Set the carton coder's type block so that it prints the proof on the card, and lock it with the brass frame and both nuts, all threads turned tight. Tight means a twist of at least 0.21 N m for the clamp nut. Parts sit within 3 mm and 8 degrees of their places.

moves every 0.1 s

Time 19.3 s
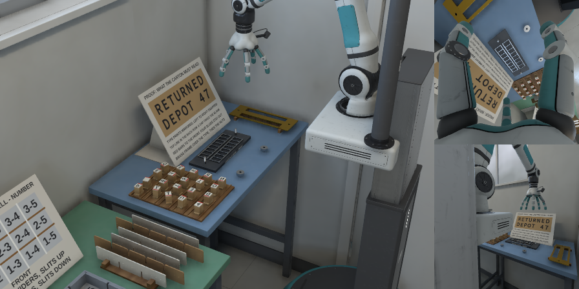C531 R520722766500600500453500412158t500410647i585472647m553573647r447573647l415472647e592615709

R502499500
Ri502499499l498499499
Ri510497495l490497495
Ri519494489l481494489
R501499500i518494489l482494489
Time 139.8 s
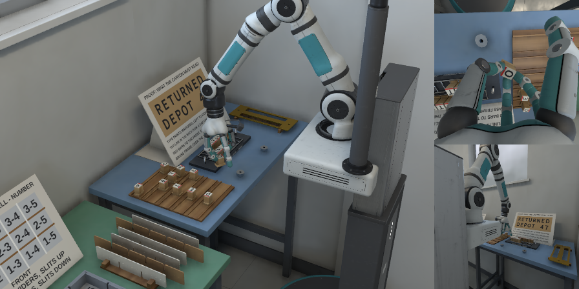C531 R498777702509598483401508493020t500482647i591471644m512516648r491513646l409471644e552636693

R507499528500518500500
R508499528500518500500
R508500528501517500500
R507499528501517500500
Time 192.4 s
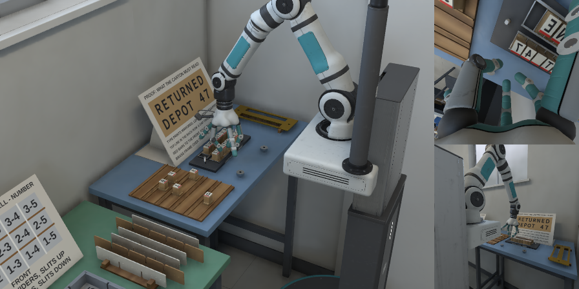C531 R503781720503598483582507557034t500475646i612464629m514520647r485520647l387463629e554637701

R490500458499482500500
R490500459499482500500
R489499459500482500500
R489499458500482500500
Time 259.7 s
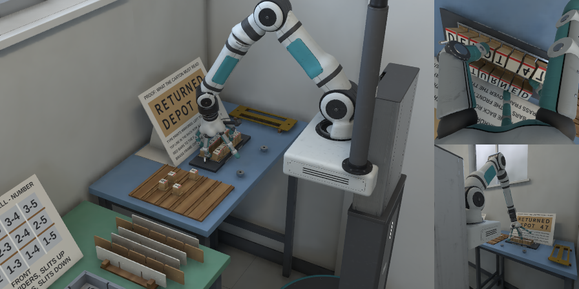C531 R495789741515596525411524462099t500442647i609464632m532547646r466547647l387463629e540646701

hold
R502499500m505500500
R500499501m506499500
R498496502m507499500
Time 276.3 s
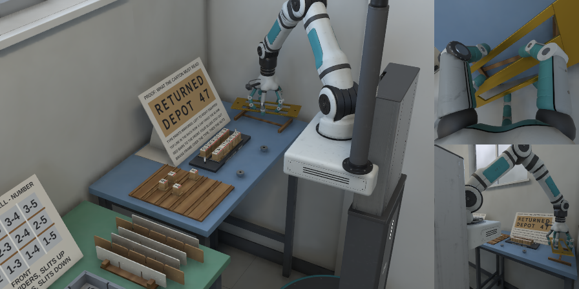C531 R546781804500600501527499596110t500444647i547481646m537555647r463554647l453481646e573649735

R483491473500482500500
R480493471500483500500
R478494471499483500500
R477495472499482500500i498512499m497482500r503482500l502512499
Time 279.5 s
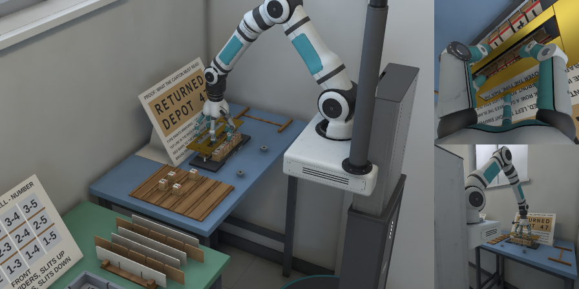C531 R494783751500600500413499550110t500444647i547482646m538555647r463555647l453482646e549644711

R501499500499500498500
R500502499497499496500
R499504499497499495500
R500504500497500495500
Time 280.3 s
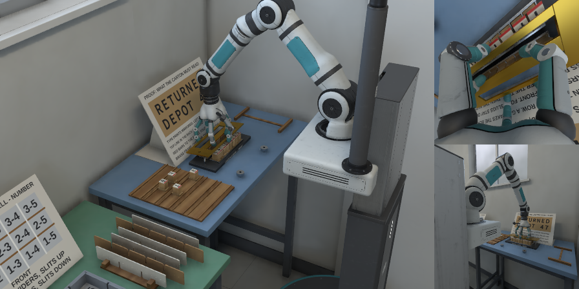C531 R494787751511599494414512549110t500444647i547482646m538555647r463555647l453482646e544650714

R501501500t500502500i499503500m499495500r500495500l501503500
Rt500499500i501500500m501500500r499500500l499500500
Rm501500500r499500500
Rt500499500i502500500m501500500r499500500l498501500
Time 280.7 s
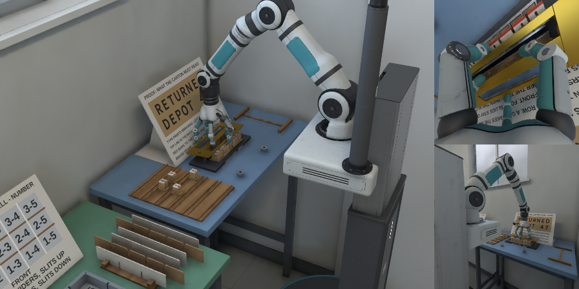C531 R494788751510599494413512549113t500443647i547481646m538557647r462557647l452481646e544650714

Rt500499500m501500500r499500500l498501500
Rt500497500i504500500m502502500r498502500l496500500
Rt500492500i510499500m505505500r494506500l490499500
Rt500489500i519497500m508507500r492508500l481497500
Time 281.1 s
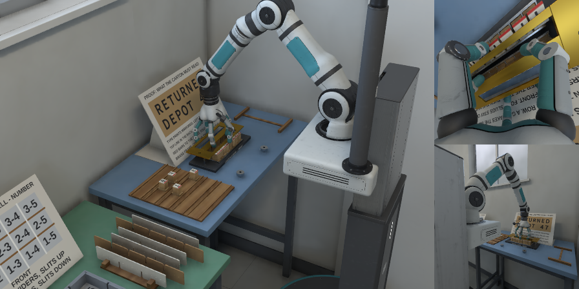C531 R494788751511599494414512549120t500440647i551480647m541559647r460559647l448480647e544650714

Rt500488500i523496499m508508500r492508500l476496499
Rt500489500i517497500m507508500r493508500l483497500
Rt500490500i510498500m506507500r494507500l491498500
Rm503504500r497503500
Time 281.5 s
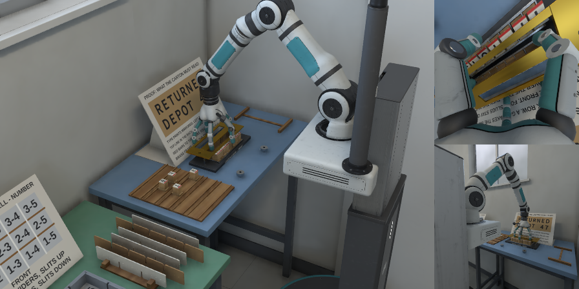C531 R494788751510599494413512549148t500425647i573476647m550569647r450570647l426476647e544650714

R501499500i501499500m501501500
Rm499498500r501498500
Rm498498500r501498500
Rm498498500r501498500
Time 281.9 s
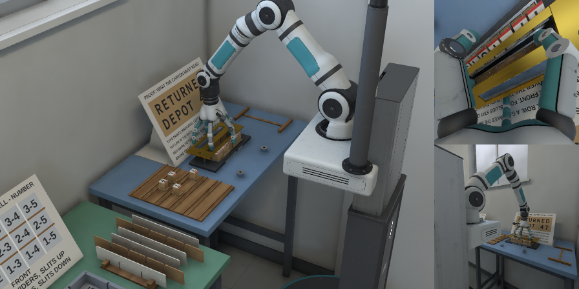C531 R494788751511599494413512549150t500422647i574476647m550569647r450569647l425476647e544650714

R501495500m498498500r501498500
R501492499499500499500m499498500r502498500
R503494498m499498500r502498500
R505498498m499498500r502498500
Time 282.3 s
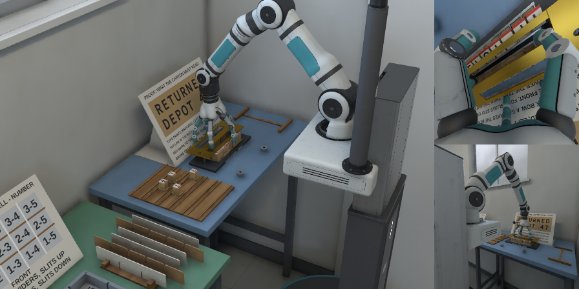C531 R495786750511599493414513549145t500422647i574476647m548566647r452566647l425476647e544650714

R507499497m498498500r501498500
R508499496m498498500r501498500
R508499496m499498500
R507499497m499497500r502497500
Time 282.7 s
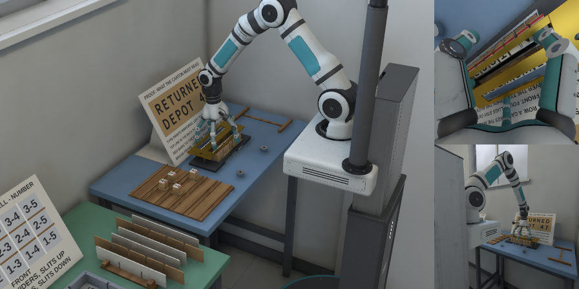C531 R497786749511599493414513549144t500422647i574476647m547566647r453566647l425476647e545648713

R506499497m499496500r502497500
R505499498r502497500
R503495499m499496500r501497500
R501492500501500501500r501497500
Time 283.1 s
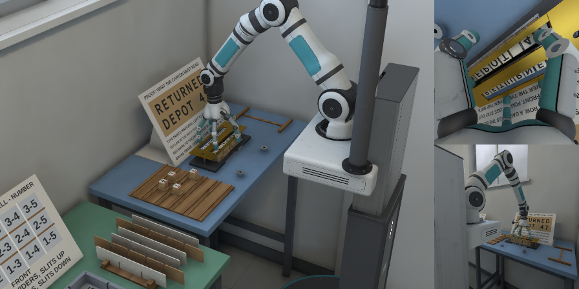C531 R498785748511599493414513549141t500422647i574476647m546564646r455564646l425476647e546647713

R500492500503500505500
R500495501506500510500r500498500
R501498501507500512500m500501501r499500500
R500499501506500512500m500502500r499501500
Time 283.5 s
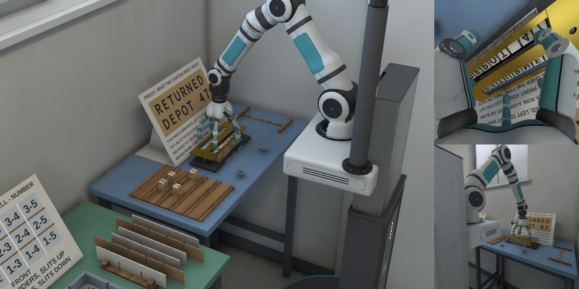C531 R498783749497600502413497549139t500422647i574476647m546562647r454562646l425476647e551643710

R500499501504500507500
Rr500501500
hold
hold
hold
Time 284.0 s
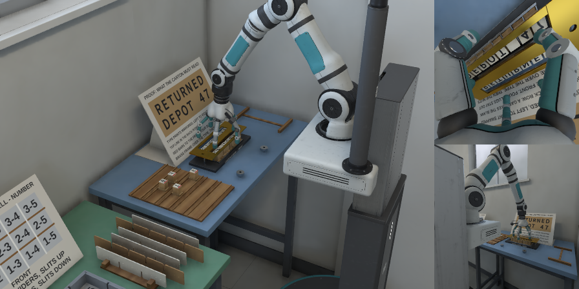C531 R497783749493600504413492549140t500422647i574476647m546563646r454563646l425476647e552641709

Rt500498500i506498499m501501501r499502501l494498499
Rt500494500i519494495m504505501r496505501l486495496
Rt500491500i526492491m506508500r494508500l472491490
Rt500492500i530491485m506507500r495507500l473491488
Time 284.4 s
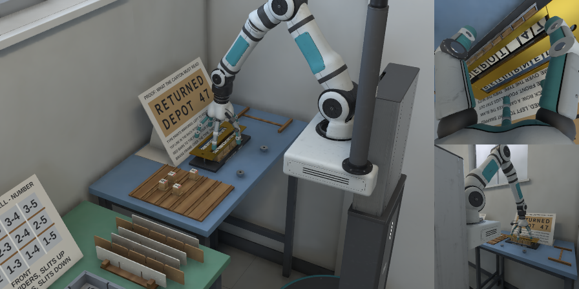C531 R497783749494600504413492549156t500414647i595469641m551570647r449570647l405469641e552641709

Rt500494500i522493486l479493488
Rm501502500r499502500
Rl493497494
hold
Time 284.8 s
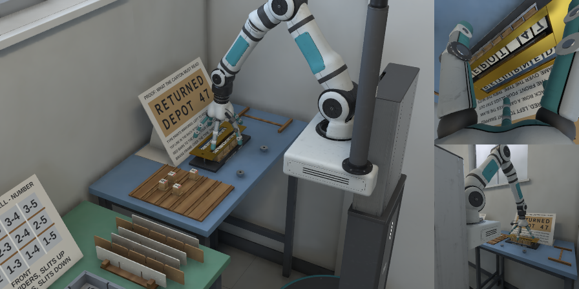C531 R497783749494600504413492549158t500410647i612464629m553573647r447573647l389464631e552641709

Rt500502500m499499500r501499500
R500500499500500501500t500505500m497496500r503496500
R499501498t500508500m495493500r505493500l499500499
R499501499500500501500t500510500m494492500r506492500
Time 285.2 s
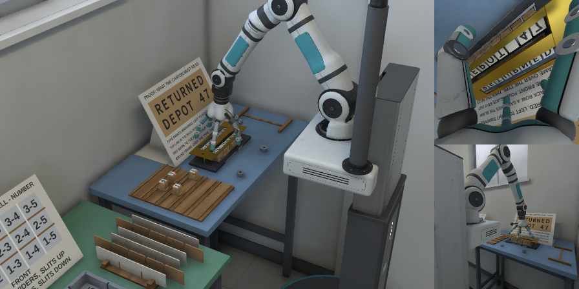C531 R497784749493600504413492549153t500415647i612464629m549568647r451568647l388463629e552641709

R500501500t500510499m494492499r506492499
R501503500t500508499m498496499r502497499
R501506500t500506500m498497500r502497500
R501508500t500498500
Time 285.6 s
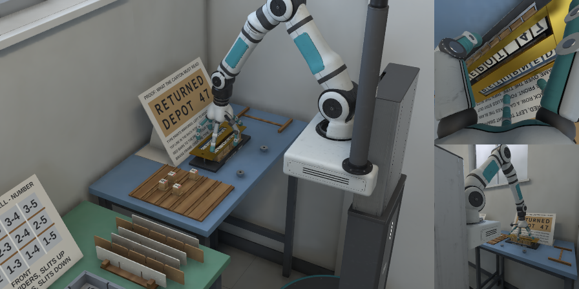C531 R496786749492600504413491549133t500427647i613464629m544561647r456561647l387463629e551642709

R501508500t500499501i498501502m496495501r504495501l502501502
R501507500t500498500i501500500m499498500r501498500l500501500
R501506500t500503500l499500500
R501504500t500504500i500499500m499498500r501499500l500500501
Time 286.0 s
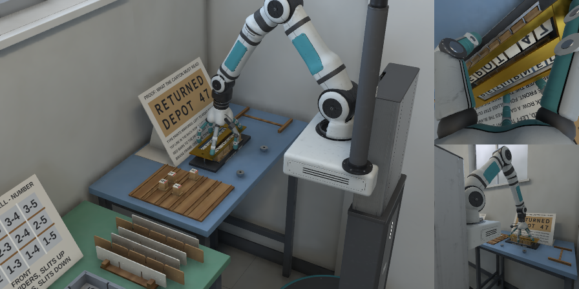C531 R496789749492600504413491549130t500426647i613463629m543558647r457558647l387464629e549644711

R501503500t500509500i495501504m496495500r504495500l504501504
Rt500512501i494502505m493491501r506491501l506502505
Rt500498500i499500500m501502500r499502500l502500501
R502502500t500494499r497504499l503500502
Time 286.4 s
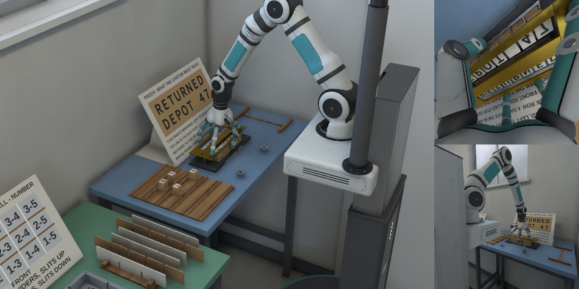C531 R496789749493600504413492549121t500432648i613463629m540556647r460556647l388464630e549644711

Ri499500501m505505499r496505499l503501503
Rm502503499r498502499
Ri499501502m501501500l503501502
Rl502500501
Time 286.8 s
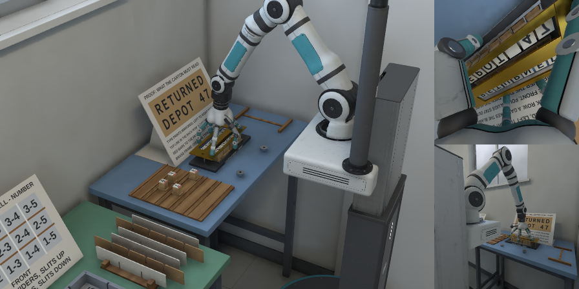C531 R496789749493600505413492549130t500428646i614463628m543559647r457559646l388464630e549644711

Rt500507500i499500501m498497500r502497500l499499499
Rt500510500m496494500r504494500
Rt500511500m494492500r506492500
Rt500507500m493491500r507491500
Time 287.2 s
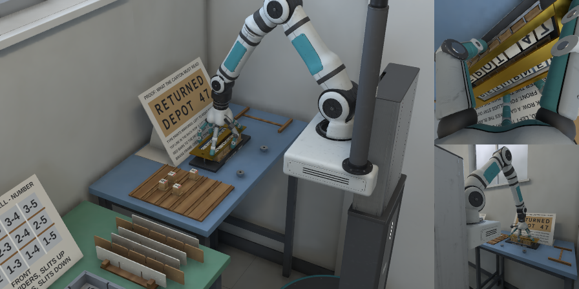C531 R496789749493600504413492549114t500438646i613463629m539554647r461554646l386463628e549644711

Rt500504500m500501500r500500501
Rt500503500l501501501
Rt500504500m502502500
Rt500495500m499498500r501498500
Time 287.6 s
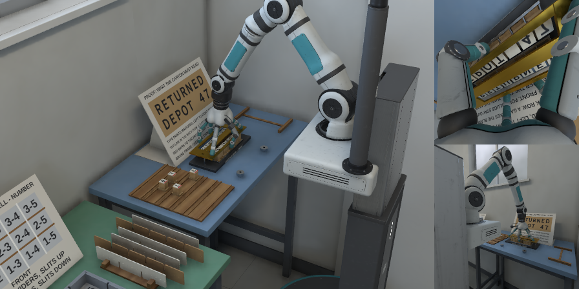C531 R496789749493600504413492549113t500442646i613463629m539555647r461555647l386463628e549644711

Rt500501500i498501502m495492500r505492500l504501504
Rt500510499i495502504m490485499r510486499l506502505
Rt500519498i492503507m488482499r513482499
Ri491503508m489483499l506502505
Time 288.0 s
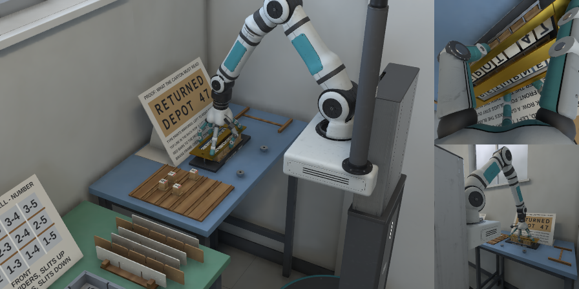C531 R496789749492600504413492549105t500444647i612463630m535552647r465552647l387463628e549644711

Rt500520496i490504509m487478497r512478497
Rm489478497r510478497
Rt500521496
Rm491478497r509479497
hold
R503501499m492478497r508478497
R503499499
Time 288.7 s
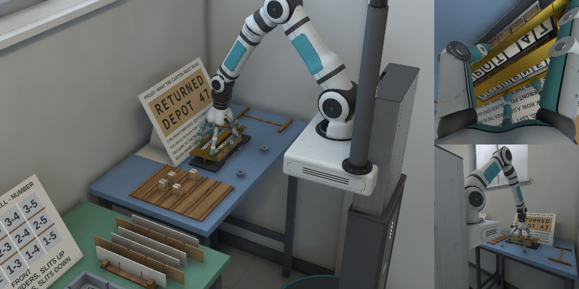C531 R496789749492600503413492549104t500444647i611464631m534552647r466552647l386462628e549644711

R503496499
R503494499t500521496m493477497r507478497
R502493500
R502493500i491503507m495477497r506478497
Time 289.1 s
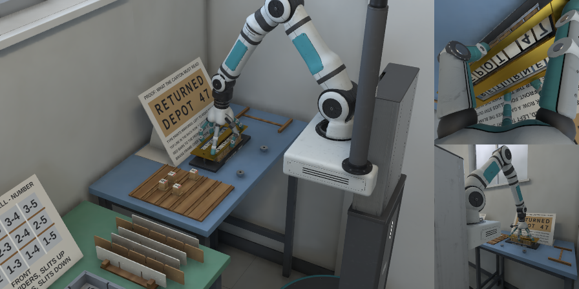C531 R497788749492600504413492549104t500442647i608465633m533551647r466551647l387462628e550643710

R502494500
R503495500
Ri493502505m495478497r505479497
hold
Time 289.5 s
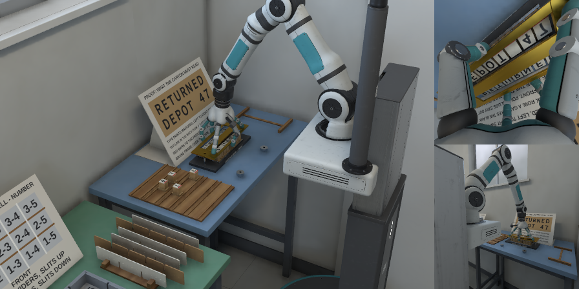C531 R497787749492600504413491549104t500442647i608464634m534550647r466550647l387462628e551643710

R501495500
Ri494503505m496478497r504478497
hold
R502498500499501500500
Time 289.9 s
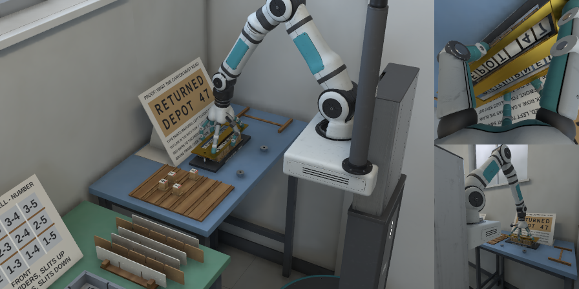C531 R497787748492600504413491549104t500441647i608464633m535550647r466550647l387462628e551642710

R502499500497501500500m496478497r503478497
R502500500
R502501500
R501501500
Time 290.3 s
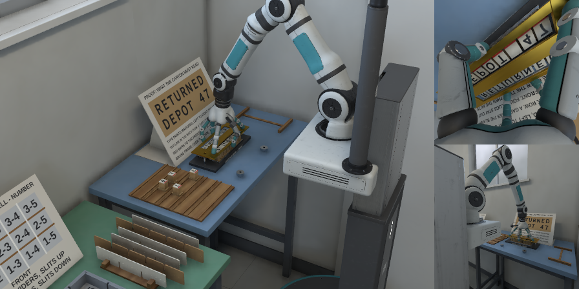C531 R498788748492600501414493550104t500441647i608464633m534550647r466550647l387462628e551643711

R501500500m497477497r502478497
R501500500
R501500500
R501500500m499478497r502478497
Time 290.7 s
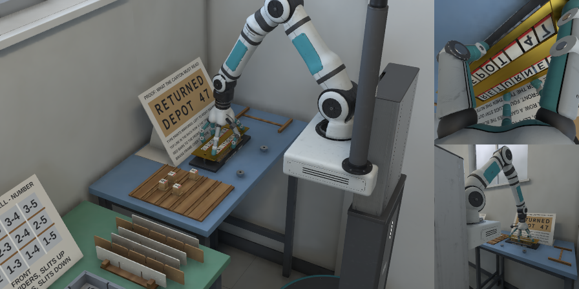C531 R498790749492600501414493550104t500441647i608464633m534549647r465549647l387462628e550644712

R501500500
R501501500
R501501500r501478497
R501502500499500499500
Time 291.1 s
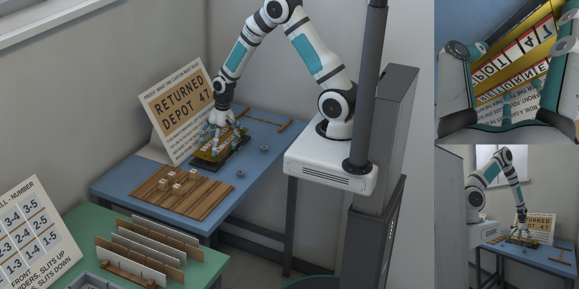C531 R498791748492600502414493550104t500441647i608464634m535549647r465549647l387462628e549645712

R501503501
R501502501499500499500
R502502500499500498500m500478497r499478498
R502502500498500496500
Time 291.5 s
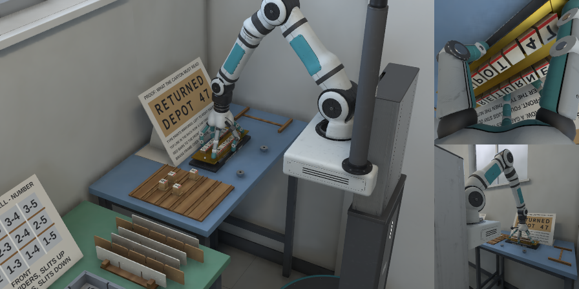C531 R498793748495600500413496550104t500440647i608464634m535549647r465549647l387462628e547647713

R501501501497500496500
R501500501498500497500
hold
hold
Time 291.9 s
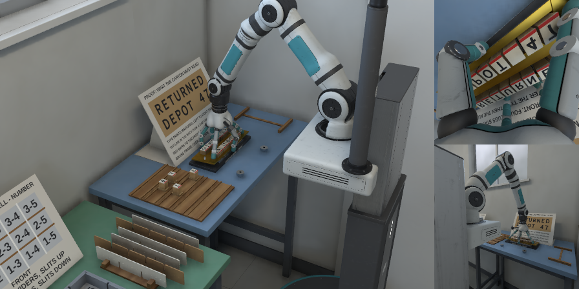C531 R498794749499600497413501550104t500440647i608464633m536549647r465549647l387462629e546649714

R502499500t500518497i496502503m496486498r502485498l504502504
Rt500506500i499501501m500494500r500495500l501501501
Rt500499500i500500501m501500500r499500500l501500500
Rm501500500r499500500l500500499
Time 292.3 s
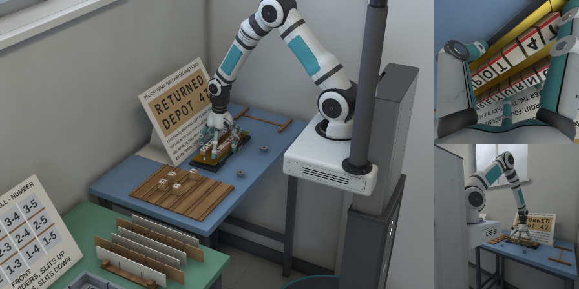C531 R498795749499600498413500550107t500438647i609464633m536550647r465550647l388462629e546649714

Rm501500500r498500500l499500500
R501499500t500501500m501500500r499500500
Rt500498500m502502500r497502500
Rt500495500i499500501m504504500r495504500
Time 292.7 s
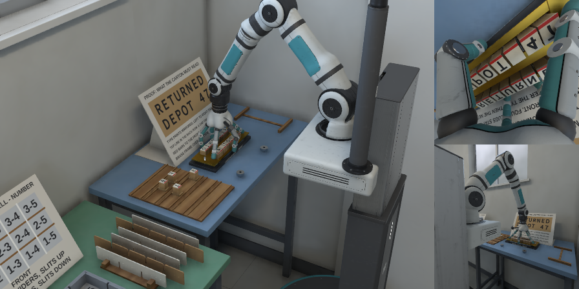C531 R498794749499600497413500550111t500436647i608464634m537552647r464552647l387462628e546649714

Rt500495500m504504500
Rt500497500i500501500m502502500l500501500
Ri506499494r500500499
Rt500501500i508498492l499500499
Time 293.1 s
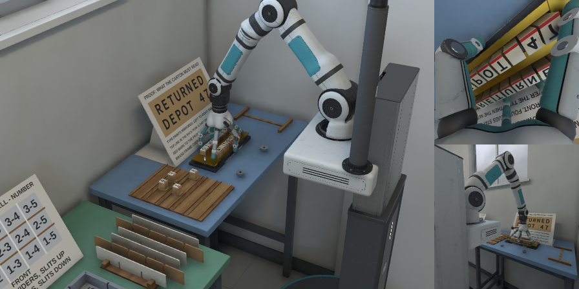C531 R498794749499600498413501550119t500432647i610464632m540554647r461554647l388463630e546649715

Ri505498495l497500498
hold
Ri499500501l499500499
R503499499501500500500l501500500
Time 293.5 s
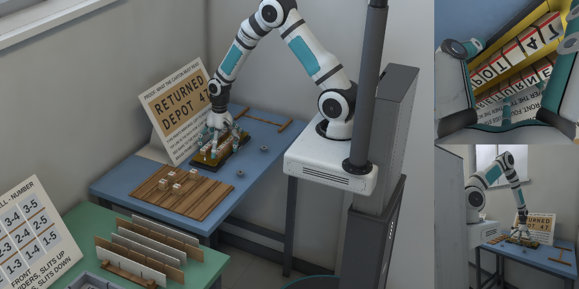C531 R498795749499600498413500550118t500433647i613463629m540554647r461554646l386463628e546649714

R505499499502500499500l501500501
R505499498
R505499498501500500500
R505500498
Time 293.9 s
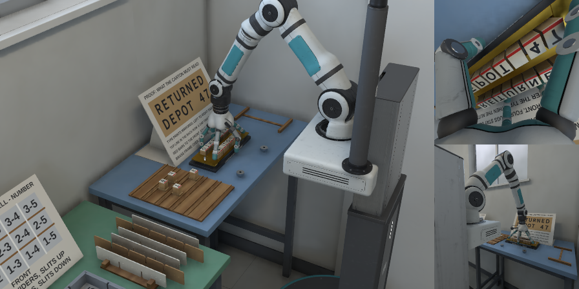C531 R499794748500600500413500550121t500433647i613463629m540556647r461556646l387463629e546648714

Rr499498501
R500499501m499497500r499497501
R497499503r499496501
R494500504m499496499r500496500
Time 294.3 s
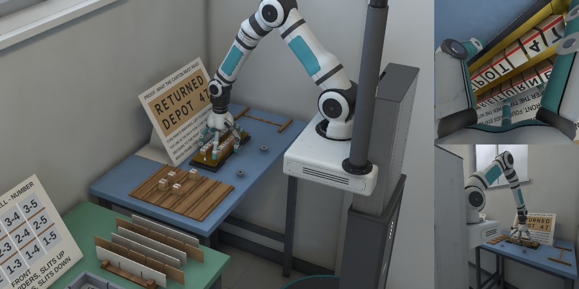C531 R499795748500600500413500550119t500433647i613463629m540555647r460555647l387463629e546648714

R492499505m499498500
R493499504m500501500r501500500
R496499503m500501500
Rr500501500
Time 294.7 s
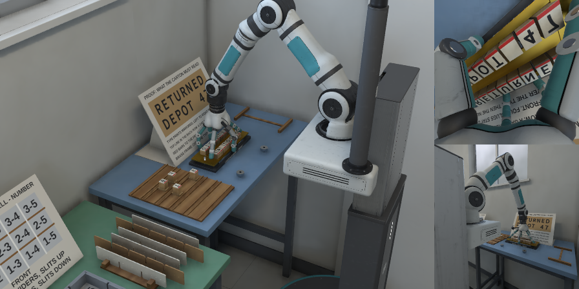C531 R496795750500600500413500550120t500430647i613463629m539554647r461554647l387463629e544650714

R502497500t500504500
R505493498
R507488497t500505500
R507481497
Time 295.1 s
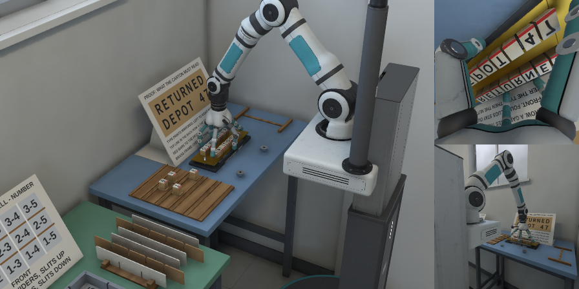C531 R497792749500600500413500550117t500434647i613463629m539554646r461554647l387463629e546648713

R505476497t500500499
R503475499t500499500
R503478499t500498500
R502485500
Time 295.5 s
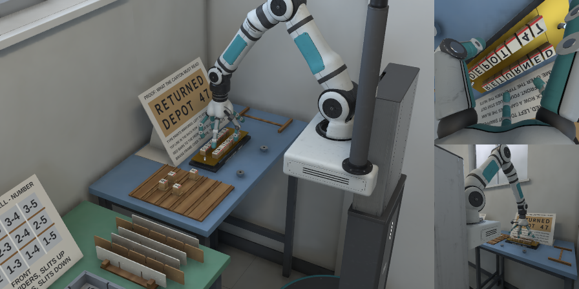C531 R498781749500600500413500550117t500433646i613463629m539554646r461554647l387463629e552642709

R501491500
hold
hold
hold
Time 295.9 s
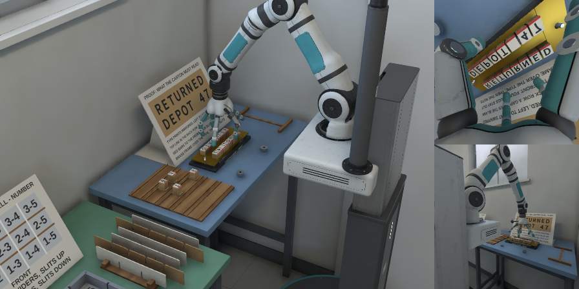C531 R498780749500600500413500550118t500433647i613463629m539554646r461554647l387463629e553641709

R500506500500499500500
R499511501
R499508501
R500503500
